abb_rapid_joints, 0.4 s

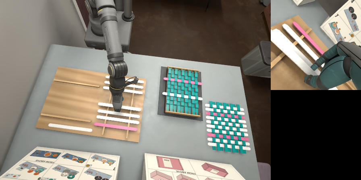R joints -34 34 -14 86 -17 29 39, 587 194 49, 0 -1 -100, 100 -3 0, 5, tips 13 27 104, 13 53 106, 6 36 61. Torso joints 476. Base. Camera 717 257 690, -33 1 -94, -10 99 5
MoveAbsJ [-33.8,33.9,-13.6,85.7,-17.4,28.5,39.3], vmax, fine, tool0;
g_MoveTo 4.9;
Set_thumb [12.5,27.0,104.3];
Set_index [12.7,52.8,105.5];
Set_middle [5.6,36.3,61.2];
Set_torso [476.3];
Set_base [0.0,0.0,0.0];

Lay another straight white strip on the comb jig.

MoveAbsJ [-33.7,33.4,-13.5,85.3,-17.3,29.4,39.0], vmax, fine, tool0;
g_MoveTo 2.9;
Set_thumb [12.4,28.1,104.4];
Set_index [12.9,51.7,105.0];
Set_middle [5.6,36.3,61.1];
Set_base [0.0,0.1,0.0];
